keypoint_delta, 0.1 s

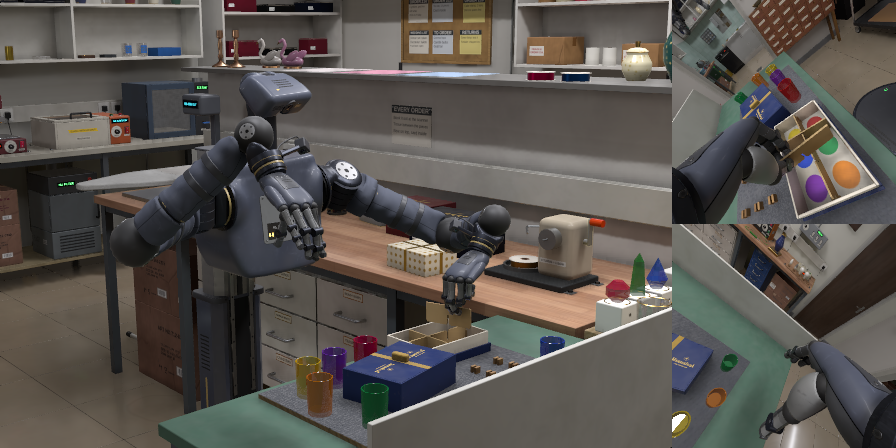R -72 381 1619, 0 100 0, 67 0 -74, 96, tips 15 -12 123, 21 106 124, 4 106 125, -13 107 122, -28 104 102. L 268 620 1996, -2 100 -1, 74 2 67, 0, tips 17 -42 123, 22 -55 124, 3 -53 122, -10 -40 66, -22 -39 60. Base. Camera 737, 0 21 98, 100 1 0

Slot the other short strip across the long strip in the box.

L497506503499500500497500502t503480491i499510496m501508496r500500500l500500500 B500500500
